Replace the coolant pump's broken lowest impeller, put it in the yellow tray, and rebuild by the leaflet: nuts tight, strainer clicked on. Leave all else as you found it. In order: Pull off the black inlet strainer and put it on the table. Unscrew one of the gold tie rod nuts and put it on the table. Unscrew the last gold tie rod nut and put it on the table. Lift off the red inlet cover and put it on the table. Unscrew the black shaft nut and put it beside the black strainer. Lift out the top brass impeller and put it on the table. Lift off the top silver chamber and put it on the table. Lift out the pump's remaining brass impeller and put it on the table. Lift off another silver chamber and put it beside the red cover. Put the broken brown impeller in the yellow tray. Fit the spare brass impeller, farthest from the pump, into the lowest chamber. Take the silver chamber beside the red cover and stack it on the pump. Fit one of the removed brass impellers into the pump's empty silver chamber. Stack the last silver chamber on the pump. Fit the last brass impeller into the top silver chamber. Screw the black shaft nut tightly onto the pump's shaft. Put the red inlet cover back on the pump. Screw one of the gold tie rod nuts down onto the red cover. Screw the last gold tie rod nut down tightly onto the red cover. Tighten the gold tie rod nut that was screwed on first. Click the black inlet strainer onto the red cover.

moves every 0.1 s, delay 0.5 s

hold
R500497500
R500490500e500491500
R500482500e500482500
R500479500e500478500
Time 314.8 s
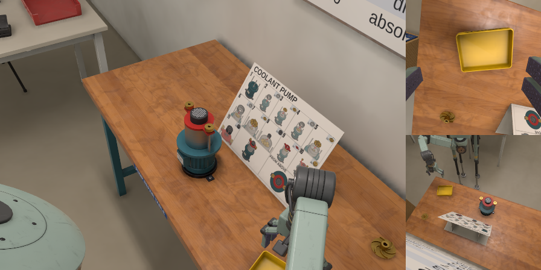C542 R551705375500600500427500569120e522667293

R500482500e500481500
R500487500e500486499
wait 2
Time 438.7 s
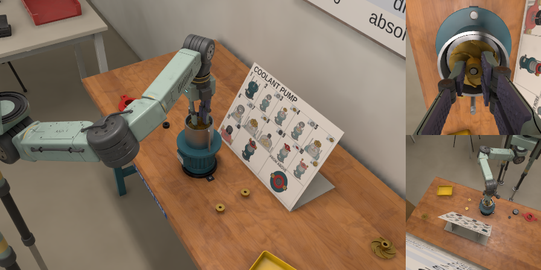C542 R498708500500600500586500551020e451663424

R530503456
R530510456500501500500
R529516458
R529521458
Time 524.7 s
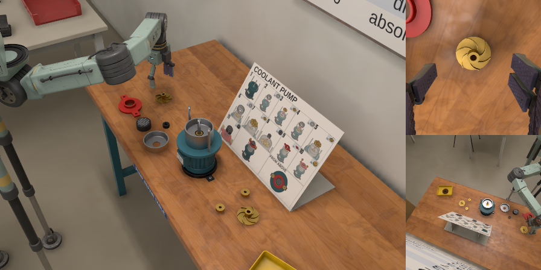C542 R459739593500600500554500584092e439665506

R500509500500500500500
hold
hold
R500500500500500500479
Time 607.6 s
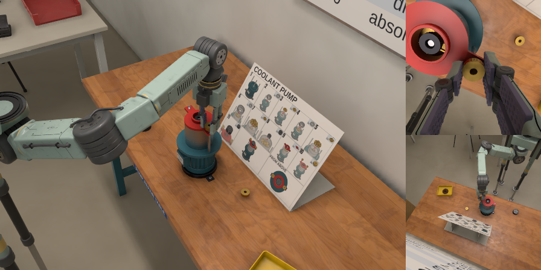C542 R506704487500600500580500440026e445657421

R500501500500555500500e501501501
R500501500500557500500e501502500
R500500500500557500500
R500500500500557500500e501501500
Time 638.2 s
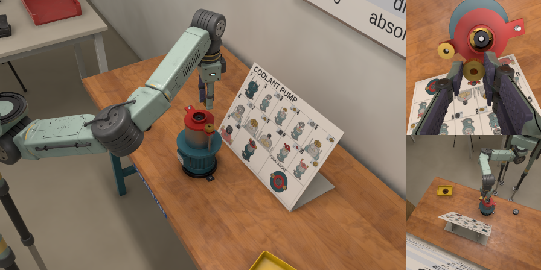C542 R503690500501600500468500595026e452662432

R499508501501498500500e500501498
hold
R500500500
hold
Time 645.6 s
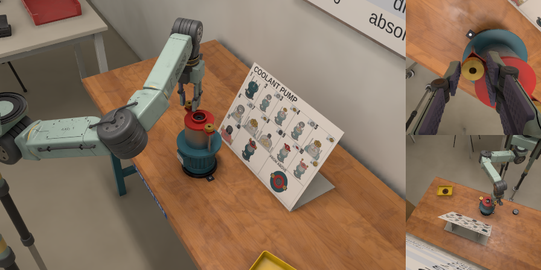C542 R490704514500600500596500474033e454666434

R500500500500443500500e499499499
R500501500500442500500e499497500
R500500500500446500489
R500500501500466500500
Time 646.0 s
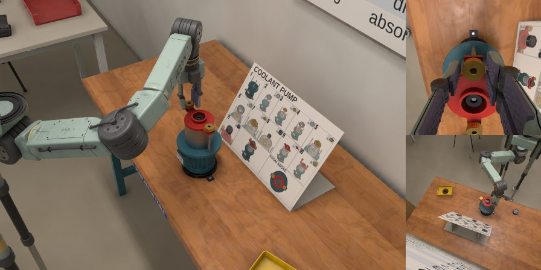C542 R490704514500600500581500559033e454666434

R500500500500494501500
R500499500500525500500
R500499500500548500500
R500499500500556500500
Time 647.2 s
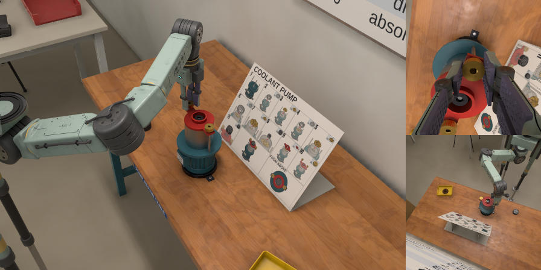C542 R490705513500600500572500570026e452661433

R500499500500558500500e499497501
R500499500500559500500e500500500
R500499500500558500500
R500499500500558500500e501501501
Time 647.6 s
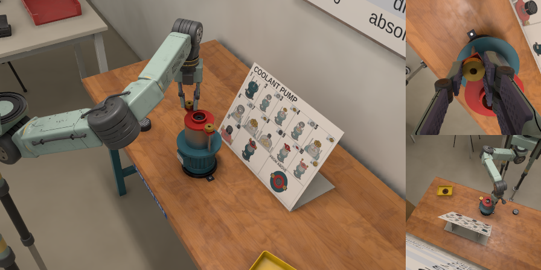C542 R490705513500600500599500487026e450657433

R501499500499558500500
R501499500500560500500e501501501
R500499500500559500500e501501500
R500499500499558500500e500499501
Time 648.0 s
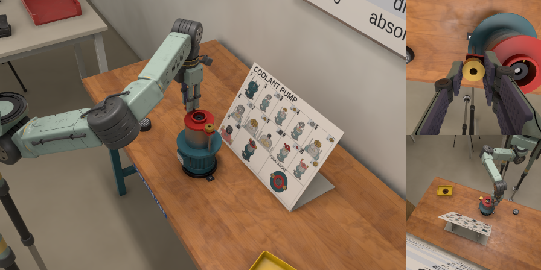C542 R490705514500600500552500415026e451657433

R500499500499558500500e500500501
R500499500500558500500
R500499500500555500500
R500499500500533500500
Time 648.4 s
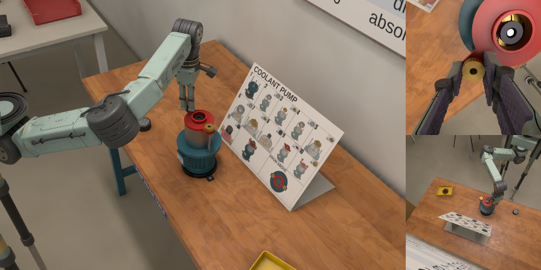C542 R490705514500600500466500406026e450657433

hold
hold
R500499500500500500500
R500499500500500500510
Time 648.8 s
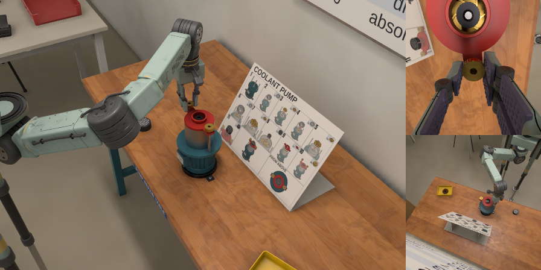C542 R490705514500600500405500469026e450656433

R500499500500499500507
R500499500500495500500
R500499500500475500500
R500501500500453500500
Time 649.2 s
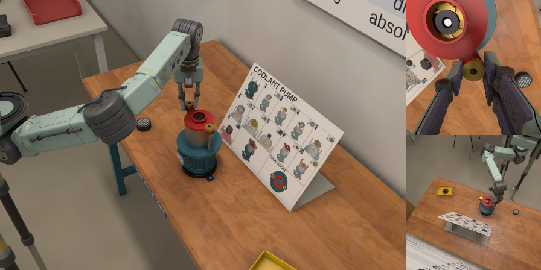C542 R490705514500600500400500497026e449653433

R500501500500444500500e508518499
R500500500500441500500
R500500500500442500500
R500501500500441500500
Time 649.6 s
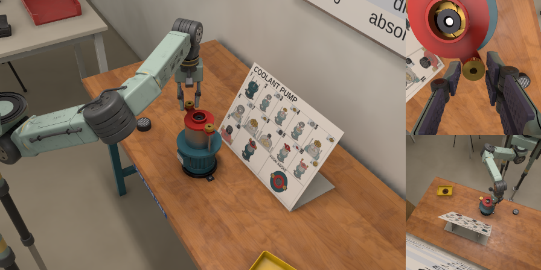C542 R490704514500600500401500488033e449653434

R500501500500441500500
R500500500500442500500
R500500500500442500500
R500500500500441500500e500500500
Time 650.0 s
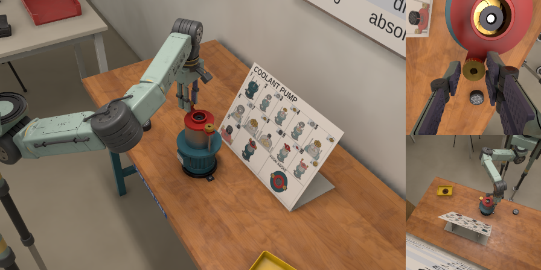C542 R490705514500600500443500418033e452660433

R500500500500442500500
R500499500500442499500e499498499
R500500500500443500500e499497500
R500500500500442500500
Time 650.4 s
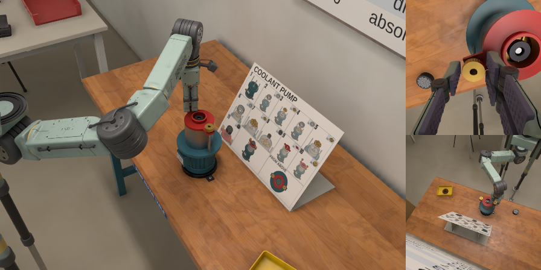C542 R490705514500600500529500404033e454666434

R500500500500440500500e500500500
R500501500500442500500e498495499
R499500500500442500500
R500500500500441500500e500499500
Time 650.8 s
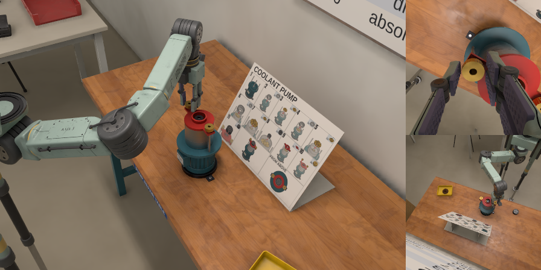C542 R490705514500600500593500462033e454666434

R500500500500440500500
R500500500500442500500e501504500
R500500500500442500500e499497500
R500500500500447500489
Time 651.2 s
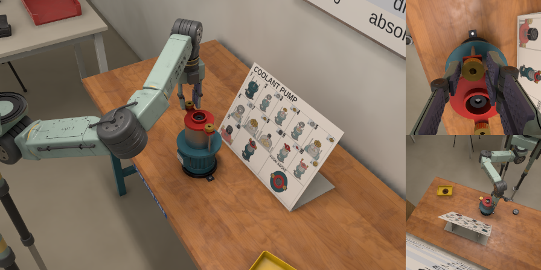C542 R490705514500600500588500548033e454666434

R500500500500468500500e500500500
R500501500500494500500
R500500500500524500500
R500500500500548500500
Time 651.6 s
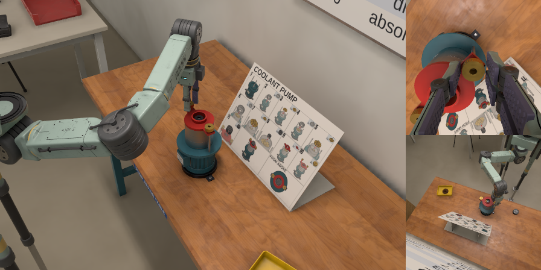C542 R490705514500600500515500599033e454667434

R500500500500556500500
R500500500500558500500
R500500500500559500500
R500500500500558500500
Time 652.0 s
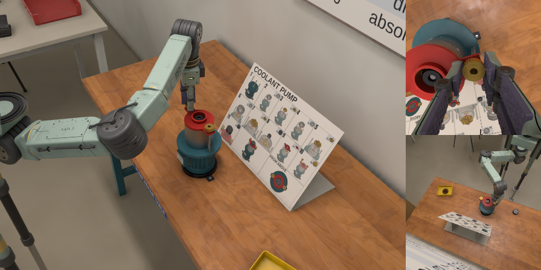C542 R490705513500600500484500599027e454666433

R500500500500558500500e497493501
R500500500500558500500e499497501
R500500500500558500500e500499501
R501500500500559500500e501500501
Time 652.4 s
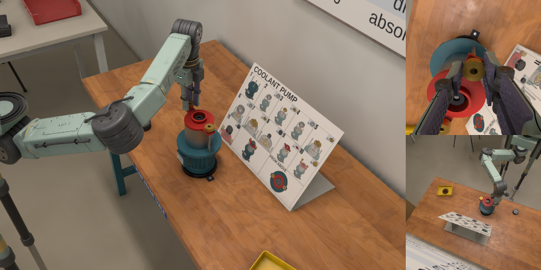C542 R490705513500600500564500577026e452661433

R501500500500559500500e499497501
R501500500500558500500e501501501
R501500500500558500500
R501500500500558500500e501501500
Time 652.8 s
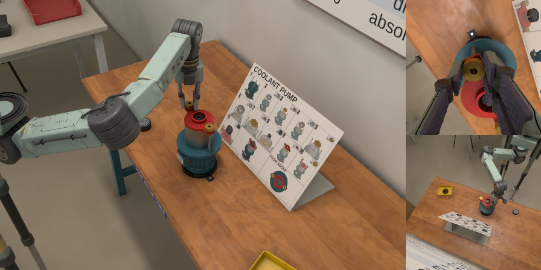C542 R490705514500600500600500499026e451657433

R500500500500558500500e501502500
R500500500500559500500e501504499
R500500500500559500500e500500500
R500500500500559500500e500500500
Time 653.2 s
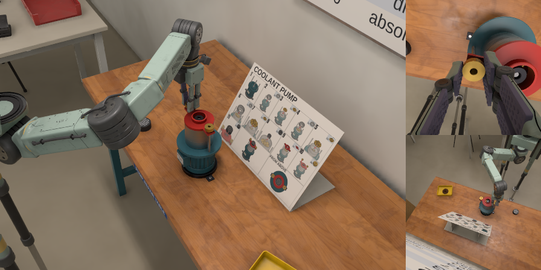C542 R490705514500600500561500421026e451657433

R500500499499559500500e500500501
R500500499499557500500
R500500500500559500500e500499500
R500500500500555500500
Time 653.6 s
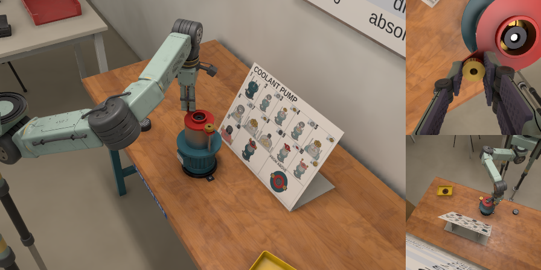C542 R490705514500600500477500403026e451658433

R500499500500534500500e499498500
R500499500500512500500
hold
R500499500500500500500
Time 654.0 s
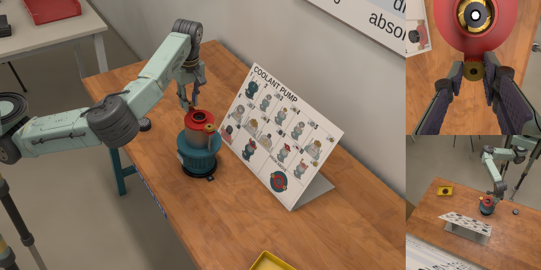C542 R490705514500600500410500457026e450656433

R500499500500500500510
R500499500500499500507
R500499500500495500500
R499500500500475500500
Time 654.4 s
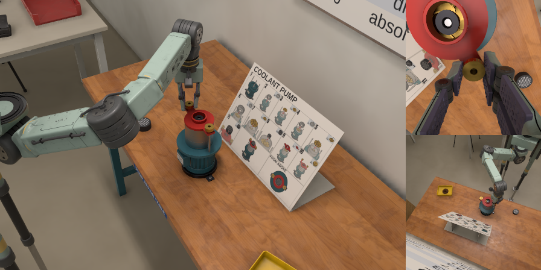C542 R490705514500600500400500497026e450656433

R500501500500453500500
R500501500500444500500
R500500500500442500500
R500500500500442500500
R500500500500442500500
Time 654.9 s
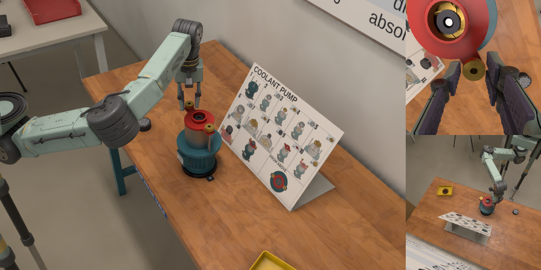C542 R490705514500600500400500494033e450656433

R500500500500442500500
R500501500500441500500e503506502
R500500500500442500500e500501500
R500500500500442500500
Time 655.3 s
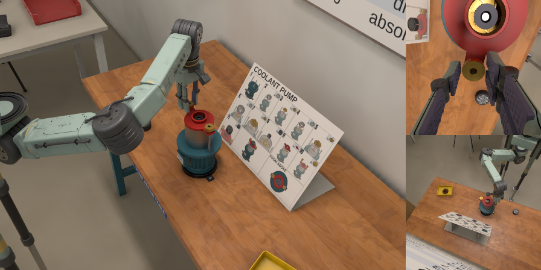C542 R490705514500600500435500424033e453662433

R500500500500442500500e500499500
R500500500500442500500e499496500
R500500500500442500500
R500500500500442500500e499499499
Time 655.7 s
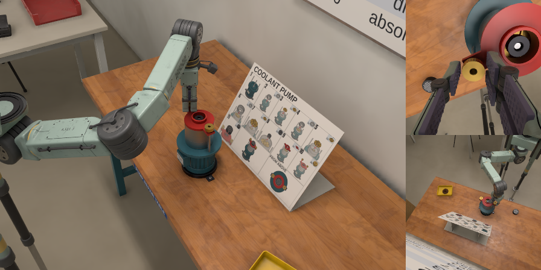C542 R490705514500600500518500402033e454666434

R500500500500443500500
R499499500500443500500e501504500
R500501501500442500500e499497500
R500501500500440500500
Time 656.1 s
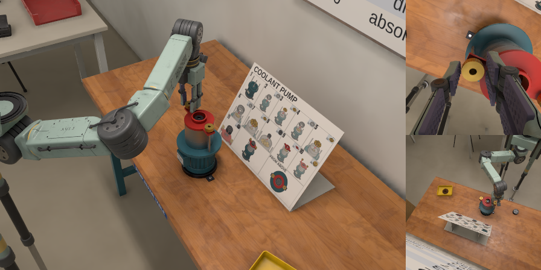C542 R490705514500600500588500453033e454666434

R500499500500441500500e501502500
R500500500500441501500e498496499
R500500500500442500500
R500500500500447500489
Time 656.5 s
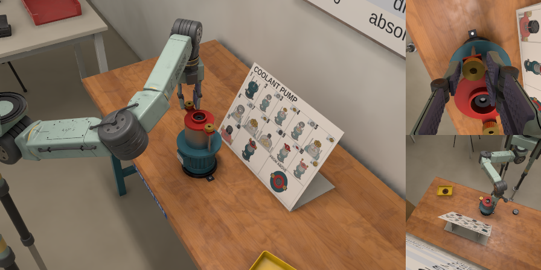C542 R490705514500600500592500538033e455667434

R500500500500468500500
R500500500500494500500
R500500500500524500500
R500500500500548500500
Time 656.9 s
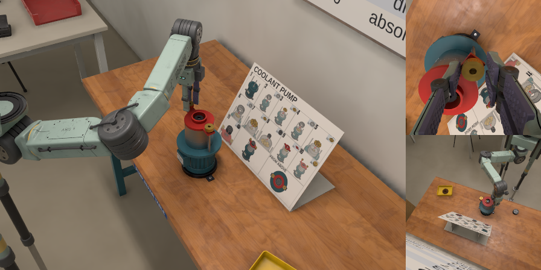C542 R490705514500600500526500596033e454666434

R500500500500557500500
R500500500500558500500e494484499
R500500500500559500500
R500500500500558500500
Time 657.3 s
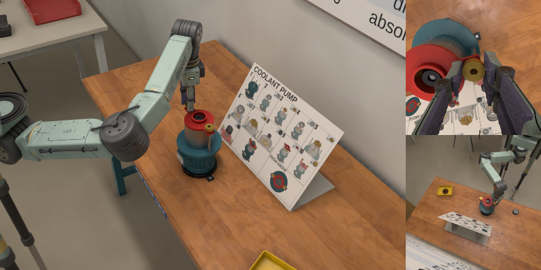C542 R490705513500600500478500598027e455668434

R500500500500558500500
R500500500500559500500e497492501
R500500500499559500500e499497501
R500500500499558500500e499497501
